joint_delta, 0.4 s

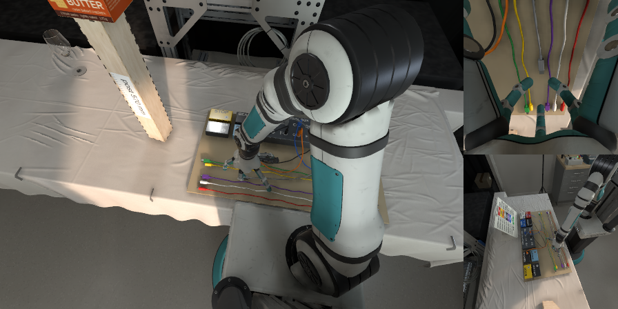R joints -35 25 136 -4 20 -88, 349 197 92, 0 -3 -100, -60 80 -2, 135, tips 0 -118 127, 112 -36 129, 13 18 147, -50 69 147, -21 -7 147. Torso joints 663. Base. Camera 5 199 870, 46 8 -88, 17 -99 0

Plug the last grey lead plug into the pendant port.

R487599460700414281501t500500500i500500500m500501501r500500500l500500500 B500500500
